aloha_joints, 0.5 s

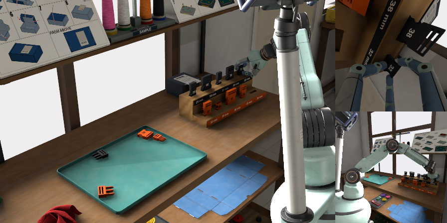R joints 53 40 77 75 43 -99, 535 -485 129, 76 -5 -65, 65 -5 76, 34, tips 0 -19 144, 26 10 146, -25 10 146. Torso joints 162. Base. Camera -492 1137 879, 61 -65 -46, -73 -68 -1
[0.917, 0.704, 1.344, 1.316, 0.754, -1.726, 0.24, 0.000, -0.019, 0.144, 0.026, 0.010, 0.146, -0.025, 0.010, 0.146, 0.162, 0.000, 0.000, 0.000]

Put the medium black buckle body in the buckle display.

[0.857, 0.769, 1.028, 0.627, 0.928, -1.066, 0.13, 0.000, -0.019, 0.144, 0.015, 0.009, 0.143, -0.014, 0.008, 0.143, 0.162, 0.000, 0.000, 0.000]
